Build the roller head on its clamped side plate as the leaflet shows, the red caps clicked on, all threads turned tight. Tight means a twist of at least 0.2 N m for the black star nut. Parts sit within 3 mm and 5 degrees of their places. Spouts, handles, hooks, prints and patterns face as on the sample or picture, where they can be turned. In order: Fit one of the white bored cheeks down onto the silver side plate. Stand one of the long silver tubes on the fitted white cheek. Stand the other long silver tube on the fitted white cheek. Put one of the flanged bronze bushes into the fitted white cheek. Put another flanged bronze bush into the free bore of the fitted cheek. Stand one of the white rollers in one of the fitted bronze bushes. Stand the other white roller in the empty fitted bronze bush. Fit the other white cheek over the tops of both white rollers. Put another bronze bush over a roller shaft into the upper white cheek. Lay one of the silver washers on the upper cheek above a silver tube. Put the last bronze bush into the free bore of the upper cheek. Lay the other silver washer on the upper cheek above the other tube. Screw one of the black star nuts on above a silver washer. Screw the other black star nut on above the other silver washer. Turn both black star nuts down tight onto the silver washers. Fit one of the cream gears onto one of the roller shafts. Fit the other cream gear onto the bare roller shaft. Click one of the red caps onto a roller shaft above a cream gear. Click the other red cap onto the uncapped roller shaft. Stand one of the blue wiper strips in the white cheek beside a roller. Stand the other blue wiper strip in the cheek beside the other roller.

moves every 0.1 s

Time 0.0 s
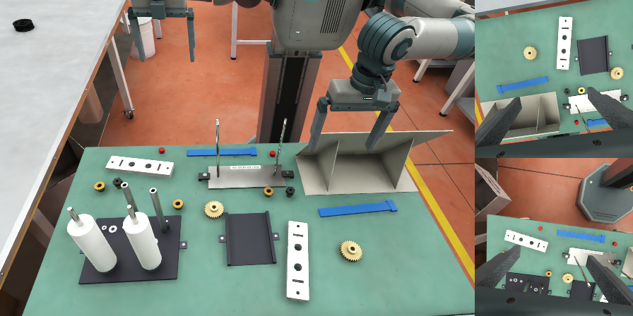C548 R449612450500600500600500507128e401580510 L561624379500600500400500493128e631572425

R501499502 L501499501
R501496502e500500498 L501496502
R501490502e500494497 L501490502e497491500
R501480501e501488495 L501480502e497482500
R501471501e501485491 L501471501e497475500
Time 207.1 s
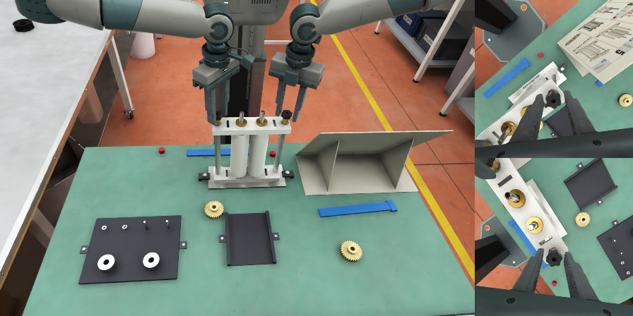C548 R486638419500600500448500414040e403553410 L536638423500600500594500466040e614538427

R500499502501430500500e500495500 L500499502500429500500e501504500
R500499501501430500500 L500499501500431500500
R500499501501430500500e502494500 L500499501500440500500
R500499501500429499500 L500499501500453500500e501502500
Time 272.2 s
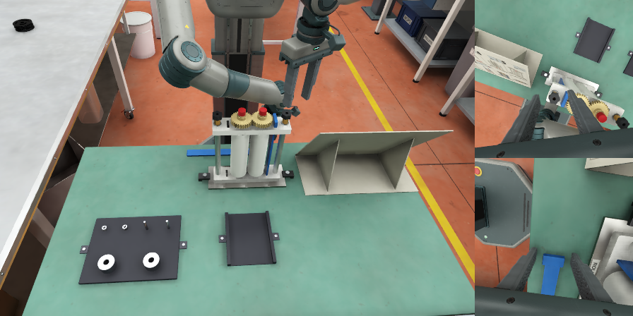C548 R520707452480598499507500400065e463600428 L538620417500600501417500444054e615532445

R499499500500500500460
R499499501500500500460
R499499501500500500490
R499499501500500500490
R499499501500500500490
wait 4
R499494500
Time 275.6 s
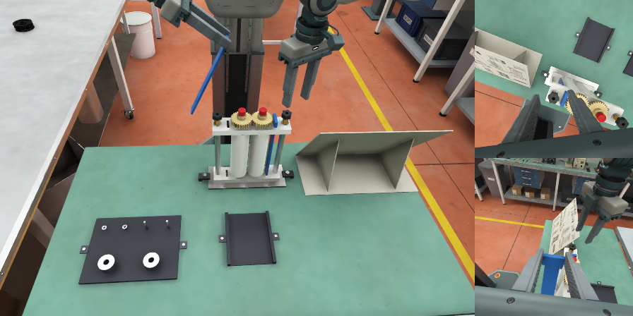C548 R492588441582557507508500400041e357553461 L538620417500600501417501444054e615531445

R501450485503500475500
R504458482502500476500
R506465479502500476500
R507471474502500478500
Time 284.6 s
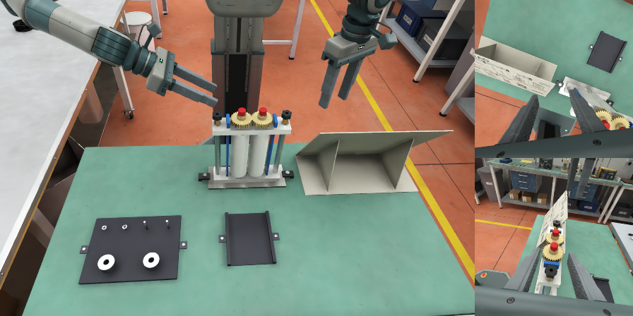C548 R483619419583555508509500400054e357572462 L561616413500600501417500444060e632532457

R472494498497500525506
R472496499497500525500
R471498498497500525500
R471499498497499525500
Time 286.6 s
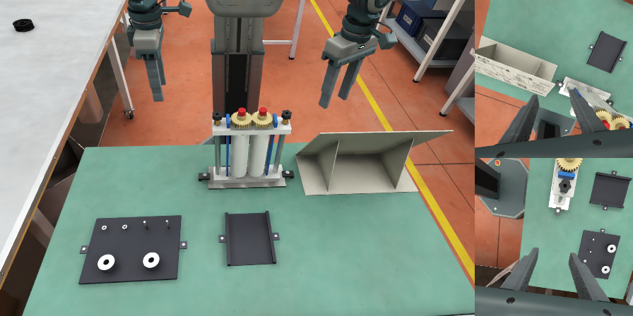C548 R449616417500600500509500400060e370541448 L561616413500600500417500444060e632532457

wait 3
L501499502
hold
hold
L501499501
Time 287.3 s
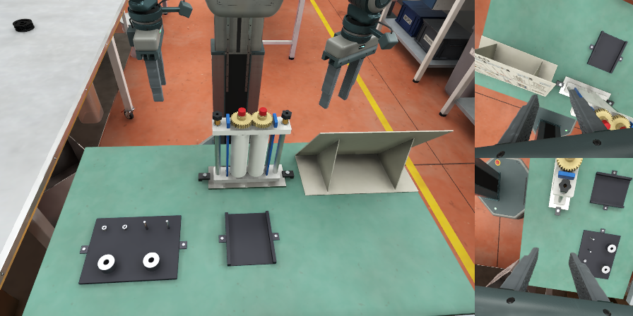C548 R449616417500600500509500400060e370541448 L562616413500600500417500444060e633532457

hold
hold
hold
hold
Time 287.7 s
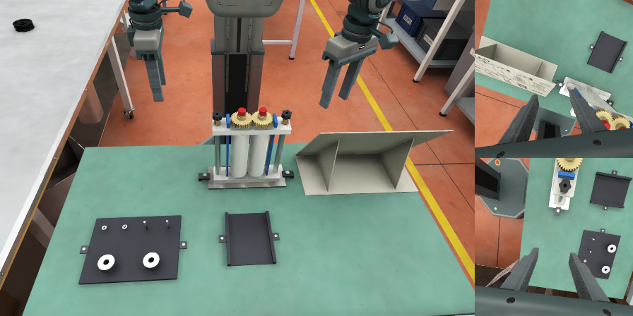C548 R449616417500600500509500400060e370541448 L562616413500600500417500444060e633532458

hold
hold
hold
hold
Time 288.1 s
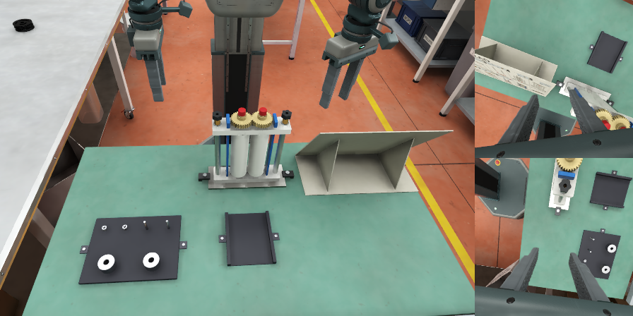C548 R449616417500600500509500400060e370541448 L562616413500600500417500444060e633532458

done
